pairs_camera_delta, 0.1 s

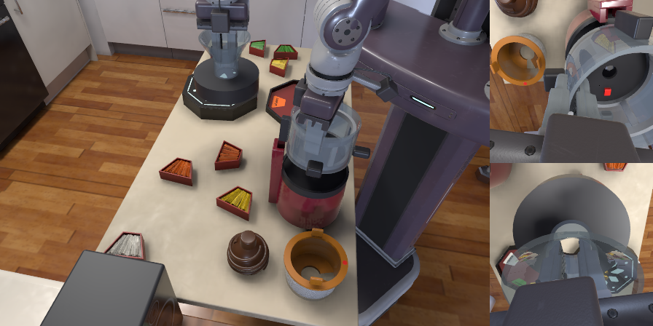R -40 -217 722, 1 69 73, -100 -6 7, 18. L 124 -35 620, -1 69 72, 45 -64 62, 10. Base. Camera 678, 0 -69 -72

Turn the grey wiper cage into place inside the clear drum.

R: position x=+0 y=+0 z=+0 rotation rx=+0.0 ry=+0.0 rz=+0.0 grip=+4 | L: position x=+6 y=+1 z=-2 rotation rx=+0.4 ry=-3.2 rz=-4.1 grip=-10 | base forward=+0 left=+0 turn_left=+0.0
